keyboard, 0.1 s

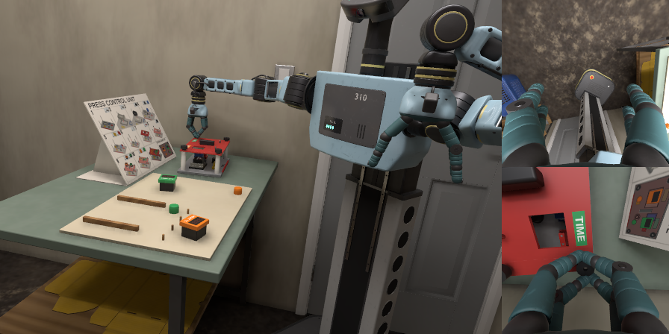R -208 326 1553, 1 100 0, -99 1 15, 0, tips 19 -8 133, 19 1 129, -19 9 132, -19 0 128. L 298 146 598, 0 100 0, -90 0 43, 112, tips 19 66 131, 19 -66 131, -19 -66 131, -19 66 131. Base. Camera 1237, 3 28 96, 100 -9 0

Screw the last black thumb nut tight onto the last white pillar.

R> q1 thumb 0 -13 3 index 0 14 4 middle 0 14 4 ring 0 -14 4
